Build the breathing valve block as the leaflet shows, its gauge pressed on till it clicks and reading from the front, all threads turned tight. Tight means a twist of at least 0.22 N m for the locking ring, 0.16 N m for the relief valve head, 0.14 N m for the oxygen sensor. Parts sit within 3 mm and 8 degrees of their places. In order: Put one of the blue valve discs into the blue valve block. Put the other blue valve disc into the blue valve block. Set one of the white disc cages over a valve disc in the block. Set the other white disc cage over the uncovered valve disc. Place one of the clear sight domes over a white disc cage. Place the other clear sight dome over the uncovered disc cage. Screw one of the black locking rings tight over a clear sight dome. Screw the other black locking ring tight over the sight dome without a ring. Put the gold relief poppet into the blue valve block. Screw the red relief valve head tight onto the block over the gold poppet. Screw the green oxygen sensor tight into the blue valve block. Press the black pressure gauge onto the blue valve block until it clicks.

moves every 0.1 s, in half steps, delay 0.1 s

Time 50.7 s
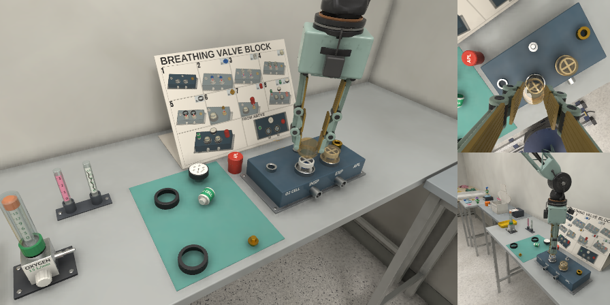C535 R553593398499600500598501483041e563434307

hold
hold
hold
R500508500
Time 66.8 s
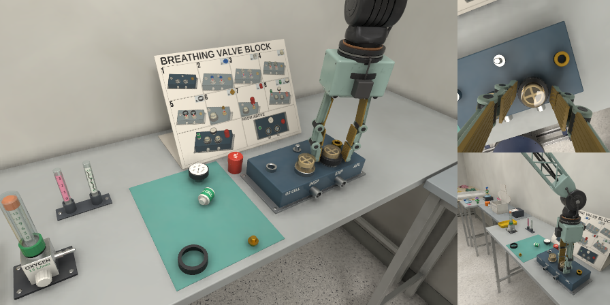C535 R571607408500600500598500520065e573445319

R500500500500420500500
R500500500500420500500
R500500500500420500500
R500500500500418500500
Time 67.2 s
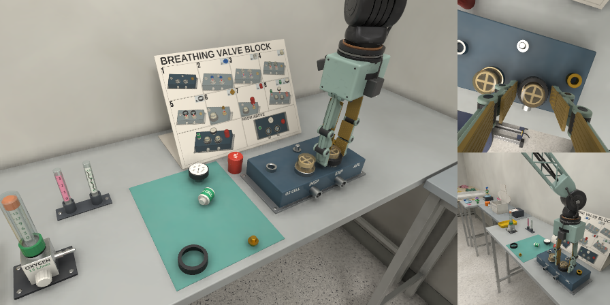C535 R571607408500600500568500573065e573445319

R500500500500420500500
R500500500500420500500
R500500500500420500500
R500500500500420500500
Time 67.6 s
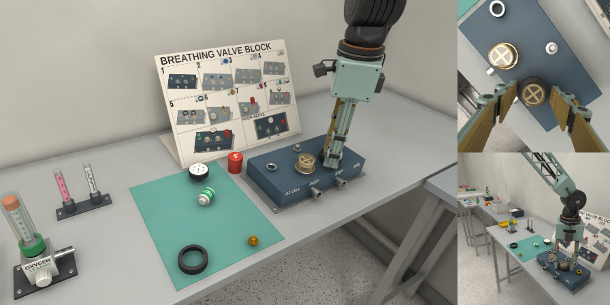C535 R571607408500600500513500599065e573445319

R500500500500420500500
R500500500500420500500
R500500500500420500500
R500500500500418500500
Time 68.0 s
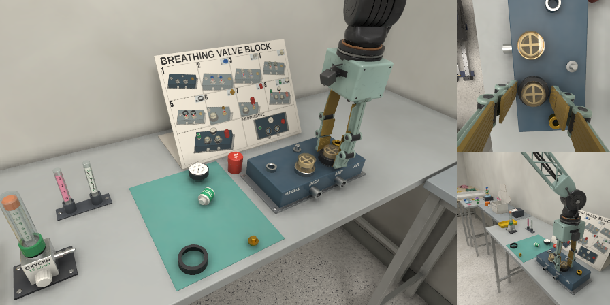C535 R571607408500600500453500588065e573445319

R500500500500422500500
R500500500500434500500
R500500500500448500500
R500500500500464500500
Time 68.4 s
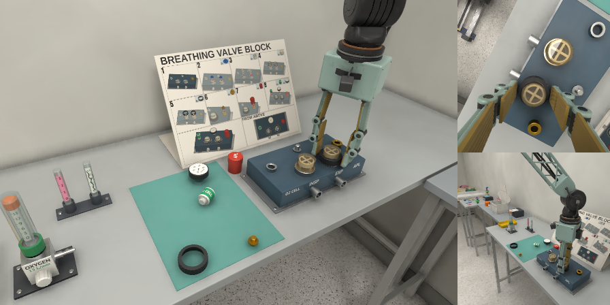C535 R571607408500600500416500553065e572445319

R500500500500480500500
hold
hold
R500500500500500502486
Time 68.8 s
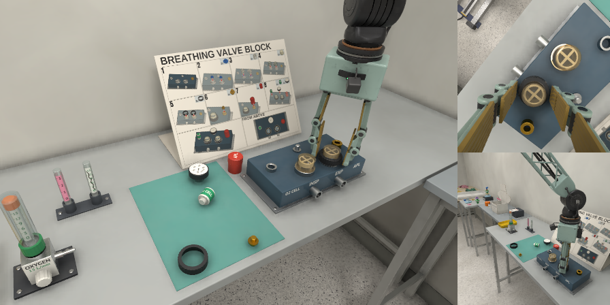C535 R571607408500600500411500546065e572445319

hold
R500500500500502500500
hold
hold
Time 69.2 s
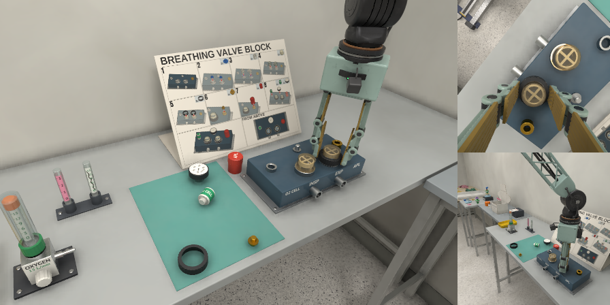C535 R571607408500600500411500546057e573445319

hold
R500500500500534500490
R500500500500568500500
R500500500500580500500
R500500500500580500500
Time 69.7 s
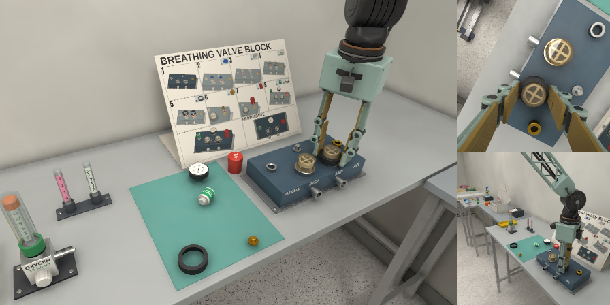C535 R571607408500600500431500572057e573445319

R500500500500580500500
R500500500500580500500
R500500500500582500500
R498500502500582500500
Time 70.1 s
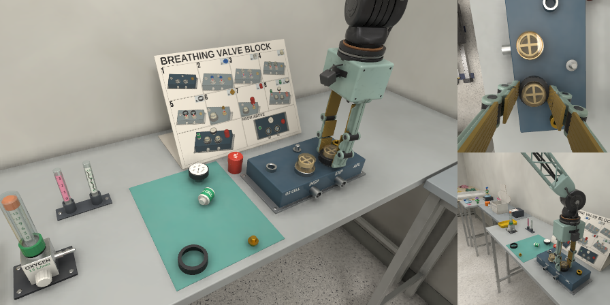C535 R571607408500600500485500599057e573445319

R498500502500582500500
R498500502500580500500
R500500502500580500500
R500500502500580500500
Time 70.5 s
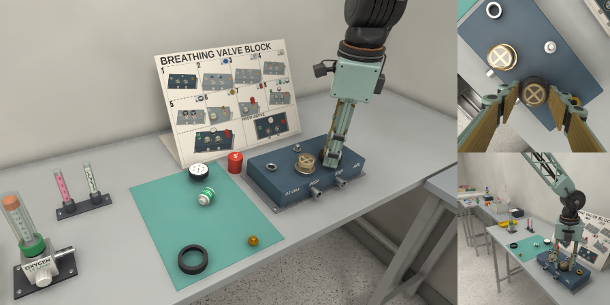C535 R571607408500600500546500589057e573445319

R500500504500580500500
R498500504500582500500
R500500504500582500500
R500500504502580502500
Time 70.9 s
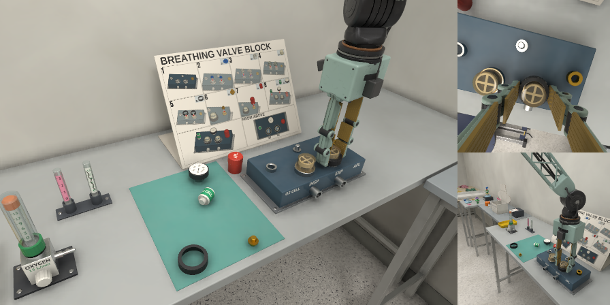C535 R571607408501600499589500546057e572446319

R500500504502580500500
R500500504500580500500
R500500504500580500500
R500500504502582500500
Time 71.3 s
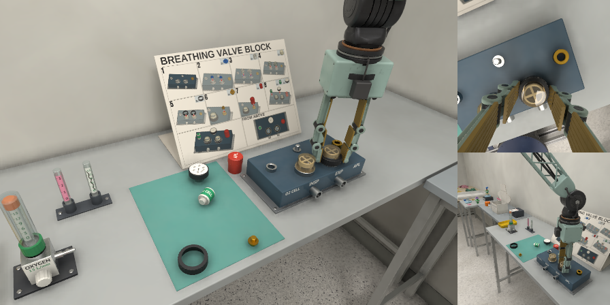C535 R571607408500600499599500486057e572446319

R502500504502582500500
R502500504502580500500
R502500504502580500500
R502500504502580500500
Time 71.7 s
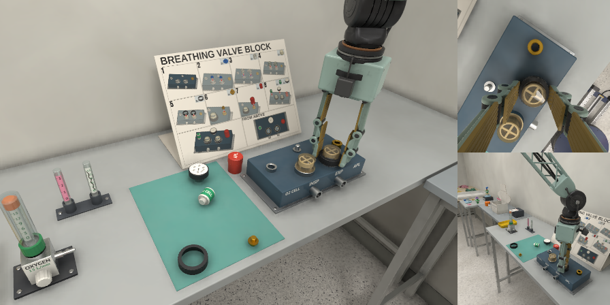C535 R571607408500600499572500431057e573446319

R502500504502582500500
R502500504502582498500
R502500502502580498500
R502500502500580500500
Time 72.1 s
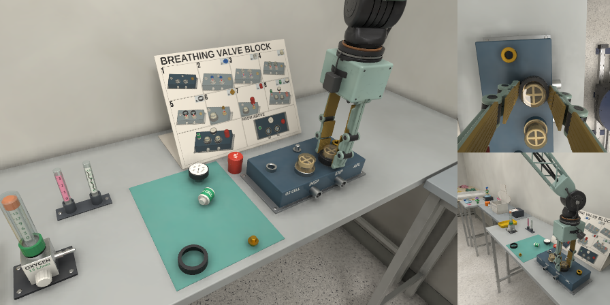C535 R570607408500600500518500402057e572445319

R504500502500580500500
R504500502500582500500
R504500502500580500500
R504500502500580500500
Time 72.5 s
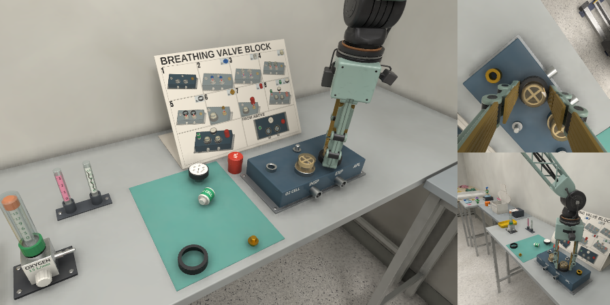C535 R570607408500600500458500409057e573446319

R502500502500574500500
R502500500500564500500
R502500500500546500500
R502500500500528500510
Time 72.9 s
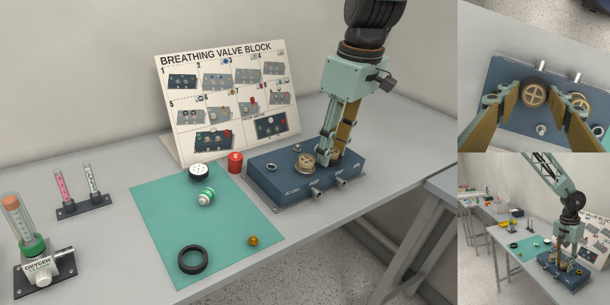C535 R571608408500600500418500442057e573446319

R502500500500514500509
hold
hold
hold
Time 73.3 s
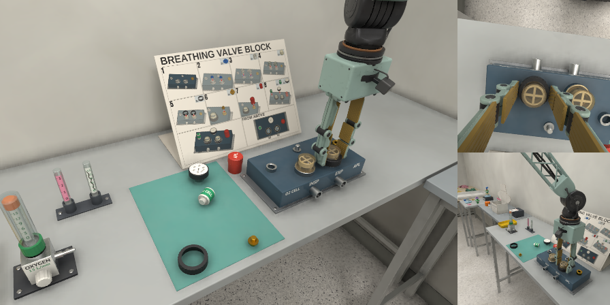C535 R571607408500600500413500451066e573445319

R500500500500478500500
R500500500500446500500
R500500500500426500500
R500500500500420500500
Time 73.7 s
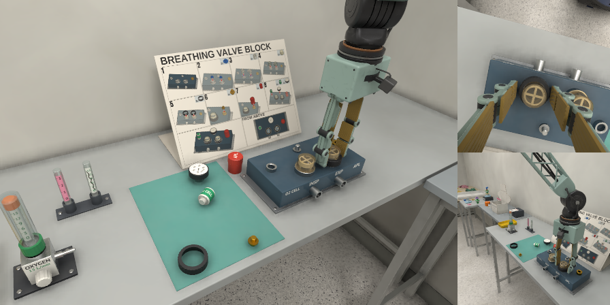C535 R571607408500600500429500429066e573445319

R500500500500420500500
R500500500500420500500
R500500500500420500500
R500500500500420500500
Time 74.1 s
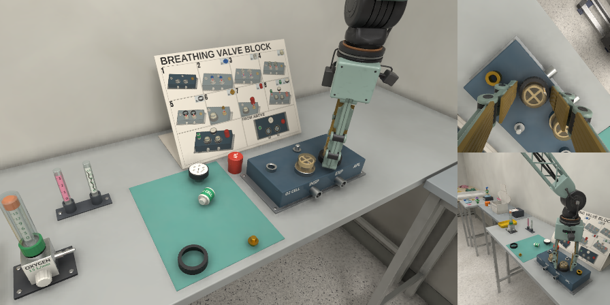C535 R571607408500600500483500401066e573446319

R500500500500420500500
R500500500500420500500
R500500500500420500500
R500500500500422500500
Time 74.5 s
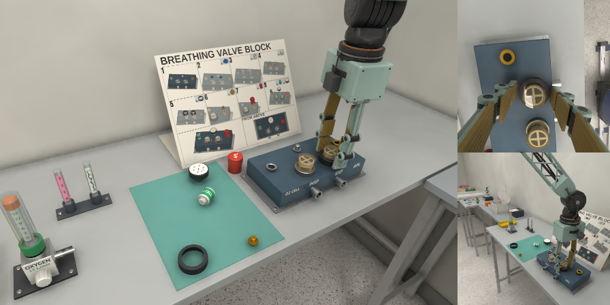C535 R571607408500600500543500410066e573446319

R500500500500422500500
R500500500500420500500
R500500500500424500500
R500500500500436500500
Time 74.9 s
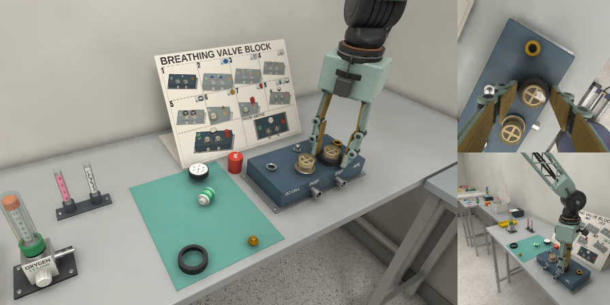C535 R571607408500600500587500451066e573446319

R500500500500452500500
R500500500500470500500
R500500500500484500500
hold
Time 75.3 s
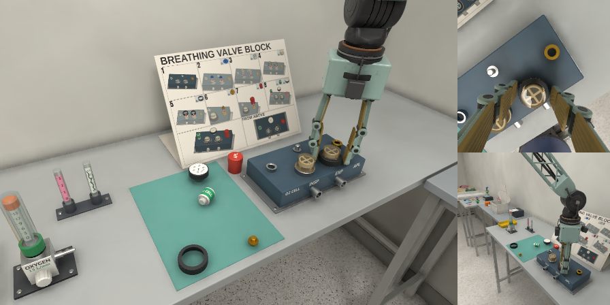C535 R571607408500600500598500481066e573446319

R500500500500498500500
R500500500500500500487
hold
hold
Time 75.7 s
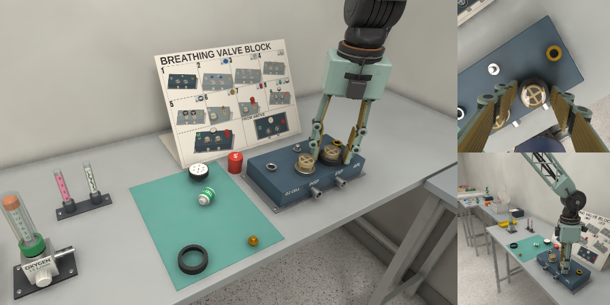C535 R571607408500600500598500482059e573446319

hold
hold
R500500500500500500494
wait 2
R502500500500534500500
R502500500500568500500
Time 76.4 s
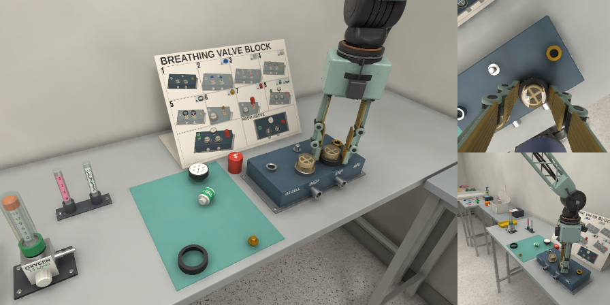C535 R571607408500600500596500473056e573446319

R500500500500580500500
R500500500500580500500
R500500500500580500500
R500500500500580500500
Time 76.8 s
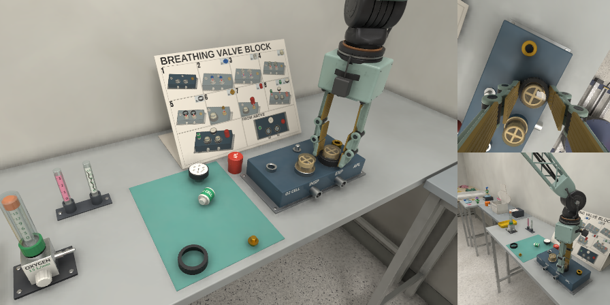C535 R571607408500600500563500422056e573446319

R500500500500580500500
R500500502500578500500
R500500502500580500500
R500500502500580500500
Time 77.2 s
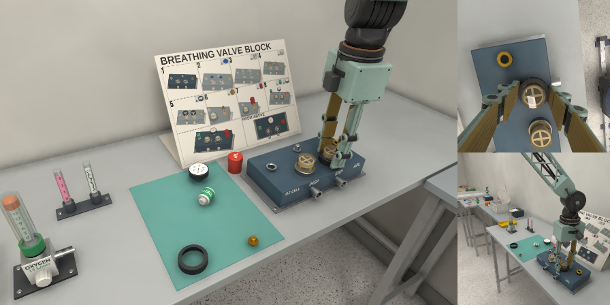C535 R571608408500600500507500400056e573445319

R500502502500580500500
R500502502500580500500
R500502502500578500500
R500500502500572500500
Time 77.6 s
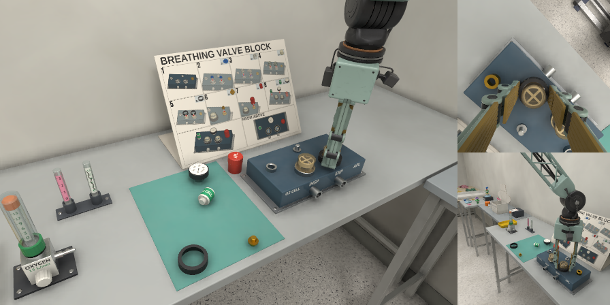C535 R571608408500600500449500414056e573445319

R500500502500564500500
R500500502500552500500
R500500502500544500500
R500500502500534500504
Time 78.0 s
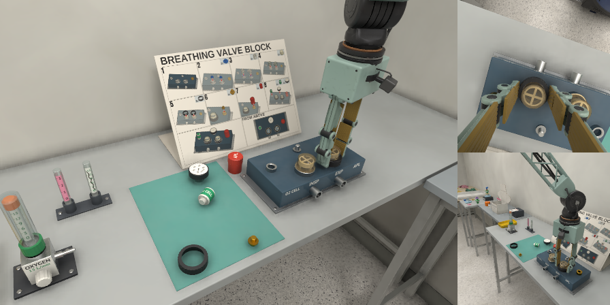C535 R571608408500600500419500441057e573446319

R500500502500524500500
R500502502502514500504
hold
hold
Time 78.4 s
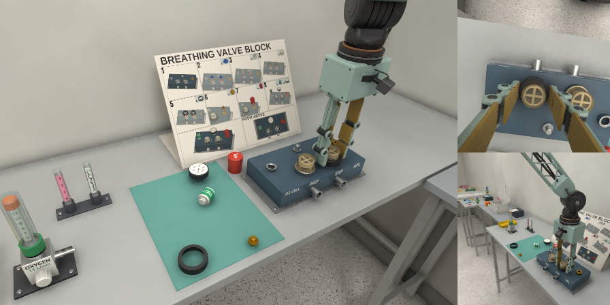C535 R571608408499600501414500449056e573445319

hold
hold
R500500500500500500500
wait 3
R500500500500500500511
hold
hold
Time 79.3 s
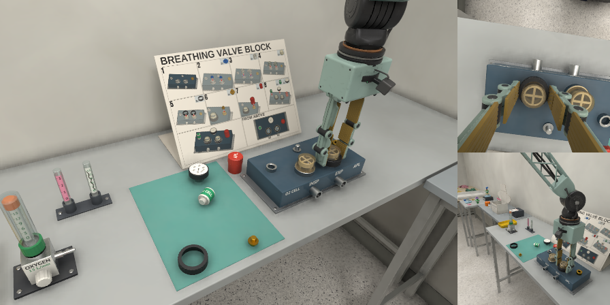C535 R571608408500600500414500449056e573445319

hold
hold
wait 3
R500488500500502500500
R500472500
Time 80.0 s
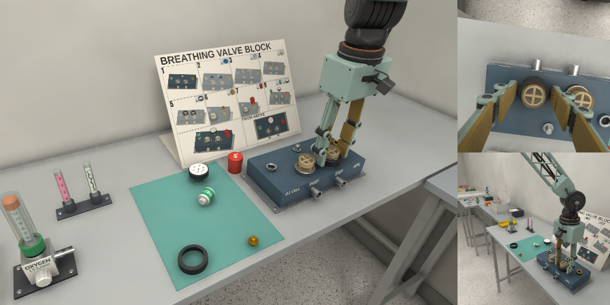C535 R571608408500600500414500450068e573445319

R496444496
R485426490500496500513
R462432468498478498500
R443452452498456498500
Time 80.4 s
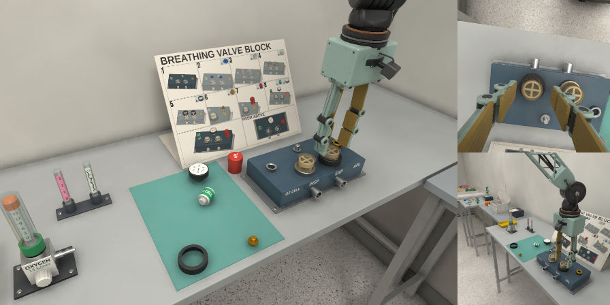C535 R568595406500600501415500448074e571437311

R430480441498438500500
R425500435498428500500
R423514438498424500500
R423516436498422500500
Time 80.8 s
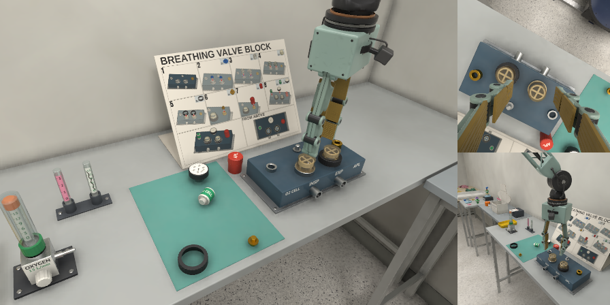C535 R553591394501600501449501414081e561430303

R425514435498424500500
R423516436496424500500
R423516436496424502500
R425516435496424502500
